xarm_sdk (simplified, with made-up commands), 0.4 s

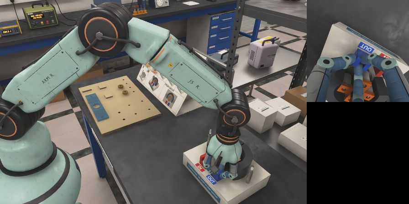R 352 -462 94, 2 1 -100, 28 96 2, 8, tips 0 -12 145, 9 8 144, -10 7 145. Base. Camera -112 -650 691, 58 58 -58, 70 -72 -3
arm.set_servo_cartesian([352.1, -461.7, 94.0, 179.1, 1.1, 163.8])
arm.set_gripper_position(49)
arm.move_thumb(0.0, -11.7, 144.8)
arm.move_index(9.0, 7.9, 144.2)
arm.move_middle(-10.3, 7.2, 144.9)
base.move(0.0, 0.0, 0.0)

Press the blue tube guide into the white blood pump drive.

arm.set_servo_cartesian([352.0, -460.8, 94.0, 179.6, 0.8, 164.1])
arm.set_gripper_position(99)
arm.move_thumb(0.0, -16.6, 145.2)
arm.move_index(11.9, 9.5, 144.6)
arm.move_middle(-14.3, 9.5, 145.2)
base.move(-0.2, -0.1, 0.0)
